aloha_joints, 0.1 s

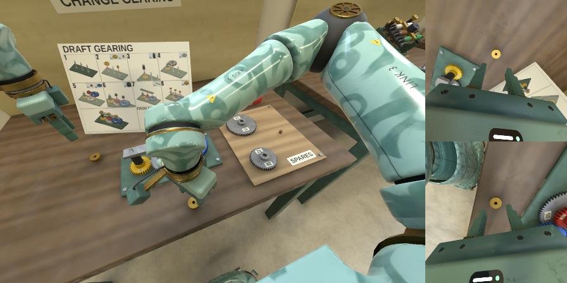R joints 122 17 -103 126 -109 90 -45, 370 -31 56, -1 0 -100, 83 56 -1, 43. L joints 109 35 -81 76 -134 125 107, 626 234 123, 0 0 -100, 94 35 0, 42. Torso joints 175. Base. Camera 217 -27 413, 62 -23 -75, -35 -94 0
[1.908, 0.616, -1.414, 1.332, -2.346, 2.190, 1.872, 0.38, 2.123, 0.302, -1.792, 2.194, -1.899, 1.565, -0.781, 0.39, 0.175, 0.000, 0.000, 0.000]

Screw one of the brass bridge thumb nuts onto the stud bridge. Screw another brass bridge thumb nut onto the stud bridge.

[1.860, 0.623, -1.404, 1.347, -2.354, 2.150, 1.899, 0.38, 2.111, 0.283, -1.855, 2.188, -1.920, 1.502, -1.060, 0.39, 0.175, 0.000, 0.000, 0.000]
